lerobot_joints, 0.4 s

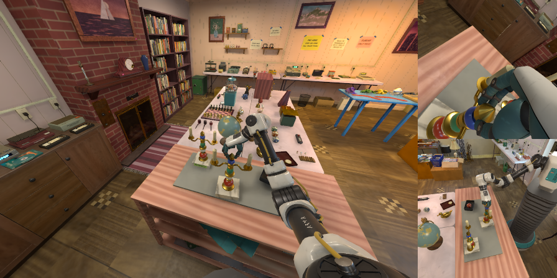R joints 37 35 90 67 -104 -45, 517 -344 1071, 0 0 -100, 50 86 0, 20, tips 15 28 124, 24 62 125, 6 64 125, -10 43 56, -22 42 51. Torso joints 436. Base. Camera 75 -39 1556, 75 -31 -58, -38 -93 0
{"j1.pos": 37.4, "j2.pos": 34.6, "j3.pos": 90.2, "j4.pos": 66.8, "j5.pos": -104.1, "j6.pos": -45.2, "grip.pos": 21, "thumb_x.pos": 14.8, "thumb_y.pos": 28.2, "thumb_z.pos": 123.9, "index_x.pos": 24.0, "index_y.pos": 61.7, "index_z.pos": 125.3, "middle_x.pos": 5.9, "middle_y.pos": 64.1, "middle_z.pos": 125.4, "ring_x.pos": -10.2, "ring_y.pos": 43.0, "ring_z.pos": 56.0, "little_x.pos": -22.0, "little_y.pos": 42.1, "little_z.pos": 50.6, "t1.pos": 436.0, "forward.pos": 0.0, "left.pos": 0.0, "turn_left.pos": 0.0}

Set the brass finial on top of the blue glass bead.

{"j1.pos": 36.8, "j2.pos": 34.4, "j3.pos": 89.9, "j4.pos": 66.5, "j5.pos": -103.4, "j6.pos": -45.8, "grip.pos": 5, "thumb_x.pos": 15.3, "thumb_y.pos": 44.1, "thumb_z.pos": 119.0, "index_x.pos": 22.6, "index_y.pos": 54.6, "index_z.pos": 123.5, "middle_x.pos": 5.6, "middle_y.pos": 55.4, "middle_z.pos": 122.3, "ring_x.pos": -10.6, "ring_y.pos": 42.5, "ring_z.pos": 55.8, "little_x.pos": -21.7, "little_y.pos": 42.1, "little_z.pos": 50.5, "t1.pos": 436.0, "forward.pos": 0.0, "left.pos": 0.0, "turn_left.pos": 0.0}
